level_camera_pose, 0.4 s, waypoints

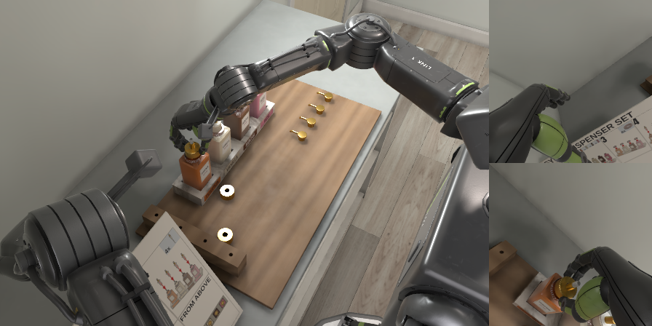R -120 762 655, 0 100 -1, -93 1 38, 27, tips 14 26 124, 23 69 125, 5 68 125, -10 41 57, -22 41 52. L -216 509 243, 0 100 0, 86 0 -51, 96, tips 15 12 123, 21 -106 124, 4 -106 125, -13 -107 122, -28 -104 102. Base. Camera 920, -1 78 63, 100 1 0
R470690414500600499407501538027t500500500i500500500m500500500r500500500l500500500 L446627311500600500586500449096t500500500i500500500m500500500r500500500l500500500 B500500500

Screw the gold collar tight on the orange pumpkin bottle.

R470690414501600499421501561013t503526491i498485496m501487495
